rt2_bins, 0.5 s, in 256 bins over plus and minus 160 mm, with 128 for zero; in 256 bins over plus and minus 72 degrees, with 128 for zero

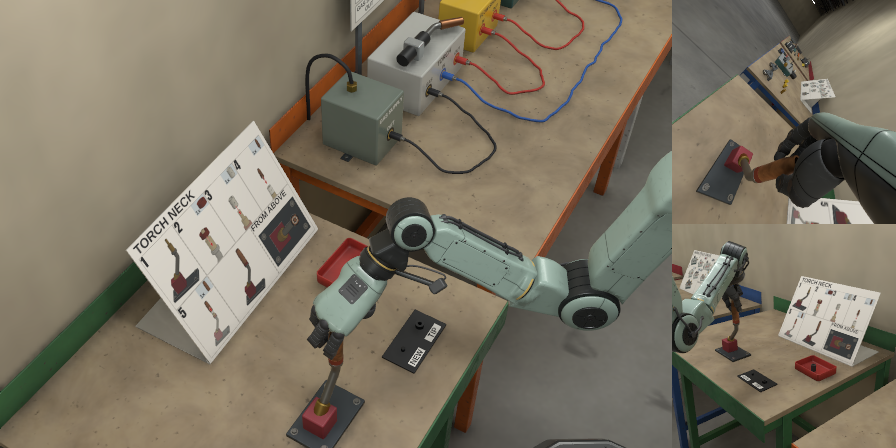R 554 294 209, 29 -3 -96, 22 97 4, 10, tips 14 42 146, 32 77 150, 6 66 147, -13 52 68. Camera 101 1042 1434, 35 -59 -73, -87 -50 -2

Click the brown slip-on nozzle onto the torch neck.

0 128 129 128 128 128 128 208 125 107 134 130 143 131 127 140 132 128 127 129
